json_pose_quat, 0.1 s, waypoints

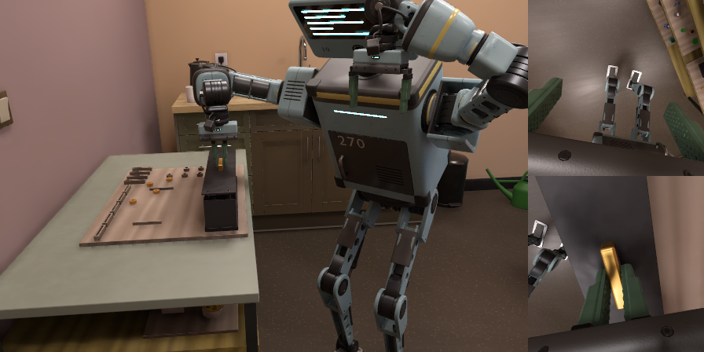R 450 -309 142, 0 0 -100, 68 -74 0, 14. L 401 161 353, 0 0 -100, 0 -100 0, 110. Base. Camera 1320 579 546, -72 -60 -34, -63 78 -3
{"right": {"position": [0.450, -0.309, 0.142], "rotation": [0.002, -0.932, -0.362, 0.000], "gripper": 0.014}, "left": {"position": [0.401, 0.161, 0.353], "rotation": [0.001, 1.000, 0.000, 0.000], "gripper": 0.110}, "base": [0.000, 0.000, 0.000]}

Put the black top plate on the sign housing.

{"right": {"position": [0.450, -0.309, 0.138], "rotation": [-0.001, -0.934, -0.358, 0.002], "gripper": 0.000}, "left": {"position": [0.401, 0.161, 0.354]}}
